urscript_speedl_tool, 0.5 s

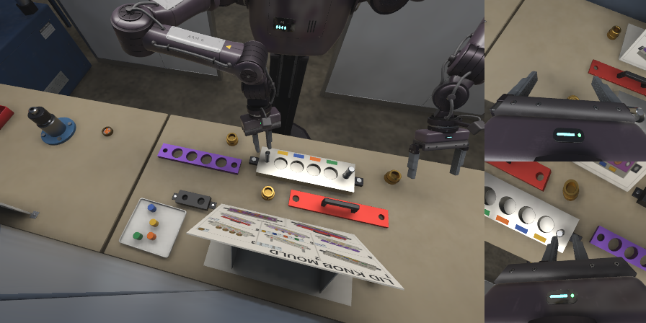R 39 664 405, 10 94 -33, -96 0 -29, 28. L 509 631 289, 5 74 -67, -100 0 -7, 110. Base. Camera 767, -4 88 47, 100 4 0

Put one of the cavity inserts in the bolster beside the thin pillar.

speedl(in_tool([-0.173, 0.119, -0.025, -0.13, -0.08, 0.36]), a=5) # right
rq_move(111) # right
speedl(in_tool([0.000, 0.001, -0.001, 0.00, 0.00, 0.00]), a=5) # left
rq_move(0) # left
set_base([0.000, 0.000, 0.000])
